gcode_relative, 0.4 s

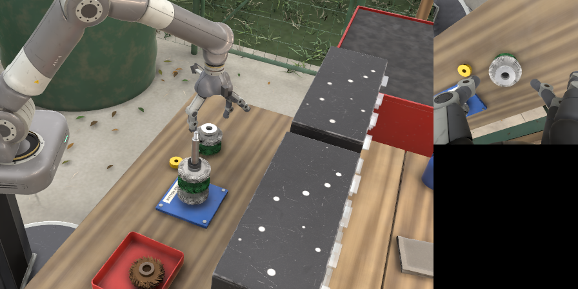R 591 217 120, 0 0 -100, 79 61 0, 108, tips 0 -67 176, 30 125 157, 0 64 178, -30 124 157. Camera 562 -985 1012, 4 77 -64, 100 1 7

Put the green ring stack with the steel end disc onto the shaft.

G91 G1 X0.3 Y0.4 Z-16.2 A0.0 B0.0 C0.0 S108.5
